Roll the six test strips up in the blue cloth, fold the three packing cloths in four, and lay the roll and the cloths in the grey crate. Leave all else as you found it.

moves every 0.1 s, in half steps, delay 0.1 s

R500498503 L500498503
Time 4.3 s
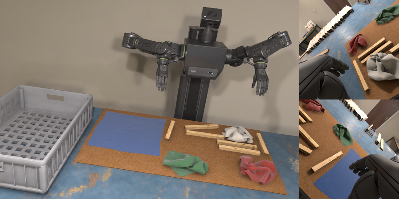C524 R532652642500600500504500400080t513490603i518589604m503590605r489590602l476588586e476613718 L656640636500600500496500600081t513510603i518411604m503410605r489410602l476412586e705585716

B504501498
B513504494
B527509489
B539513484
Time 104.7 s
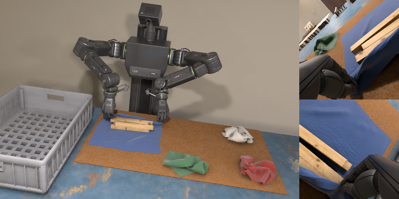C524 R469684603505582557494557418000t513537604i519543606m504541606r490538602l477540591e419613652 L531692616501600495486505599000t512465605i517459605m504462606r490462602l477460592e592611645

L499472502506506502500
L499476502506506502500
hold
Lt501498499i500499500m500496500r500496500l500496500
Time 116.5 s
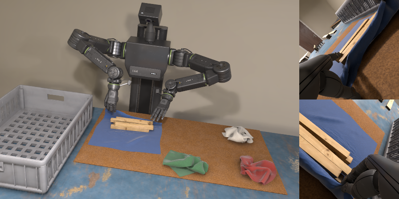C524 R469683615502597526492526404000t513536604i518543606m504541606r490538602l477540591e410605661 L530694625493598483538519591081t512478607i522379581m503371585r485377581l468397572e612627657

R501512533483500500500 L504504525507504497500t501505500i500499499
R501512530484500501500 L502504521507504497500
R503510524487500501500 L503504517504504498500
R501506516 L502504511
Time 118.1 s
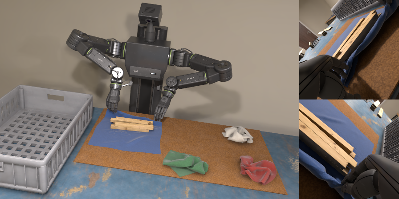C524 R470687621501599513492513401000t513536604i518543606m504541606r490538602l477540591e407606662 L531692629496599490538511592050t512481605i518412604m503426606r490422602l476411585e613626659

R500504507 L500474497510490497500t500515499i500510501m500511500r500512500l500507504
R500506507496500499500 L497476493510488497500t500502499i500511500m500506500r500510500l501505502
R500506507 L497480490510488497500t500492499i500511500m500504500r500505500e480474486
R500506507496500499500 L497486490510486497500t500491500i500510500r500504500l500506502
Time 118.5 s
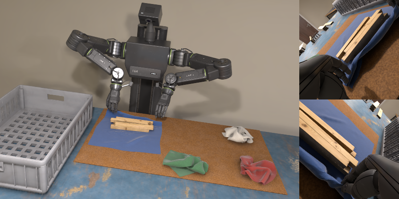C524 R470688622501599511492511401000t513536604i518543606m504541606r490538602l477540591e407606662 L531688628498600495533505594051t512496605i517426606m504438606r490436602l477420590e612622658

R500504507 L498490489510486497500t500491500i500511500r500502500l500510502
R500504507497500500500 L495492489510486497500t501500500i500500499l500514502
R500504507497500500500 L495494489508486499500t501490499i500505499m500503499l500512501
R500506507497500500500 L495496489508488499500t500499500m500500499l500501500
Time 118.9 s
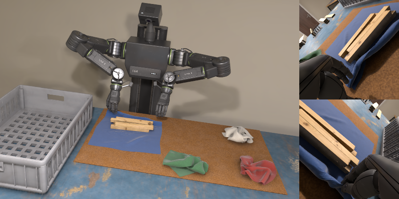C524 R470689623501600510492510401000t513536604i518543606m504541606r490538602l477540591e407607662 L530686626500600501525499597039t513488605i517435605m504439605r490439602l477432592e609619655

R500504507497500500500e504500498 L495498489508488499500t500495500l500503500
R500504507497500500500e504498498 L498498489507490497500t500491499i500504500m500501500
R501502506 L497498490507490497500t502477494i500510498m500506499
R501504506497500500500 L499498492506490499500t500496499i500501500m500501500
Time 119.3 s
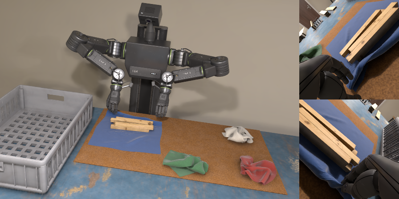C524 R470690624501600508492508401000t513536604i518543606m504541606r490538602l477540591e407607662 L530686624501600506518494598026t513479604i517441605m504441605r490439602l477437592e606618653

R501504506 L497498493506490499500t499507501i500497501m500497501
R501504506497500500500 L497500493504492498500m500496501
R501502506 L497498493504494498500
R501502506497500500500 L496498495503494500500
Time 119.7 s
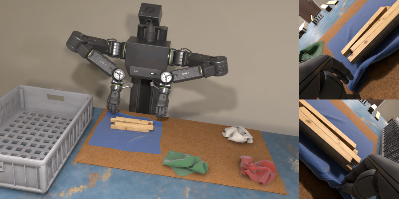C524 R470690624501600507492507401000t513536604i518543606m504541606r490538602l477540591e407608661 L529686623501600509512491599028t512480604i517440605m504440605r490439602l477437592e604617652

R499502504 L498498496503494500500
R499502504 L500500497503494500500
L500500497
R499500504498500499500
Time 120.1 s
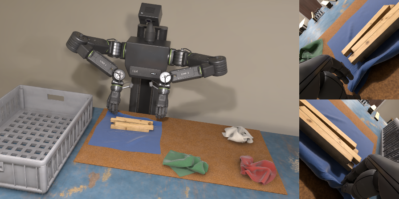C524 R470691625500600506492506401000t513536604i518543606m504541606r490538602l477540591e407608661 L529686622501599511509489599029t512482604i517440605m504439605r490439602l477437592e603617651

L498498499500498500500
L500498500
hold
hold
hold
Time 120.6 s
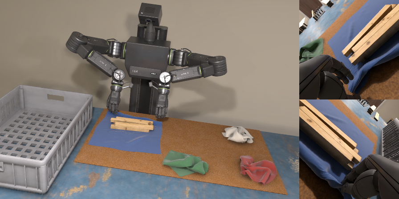C524 R470691625501600506492506400000t513536604i518543606m504541606r490538602l477540591e407609661 L529686622501599512508488599029t512482604i517440605m504439605r490439602l477437592e602617650

R500500497 B498500500
R500500490 B495500500
R499500484 B492500500
R498498479 L499498504500500500500 B489500500
R497498473 B487500501
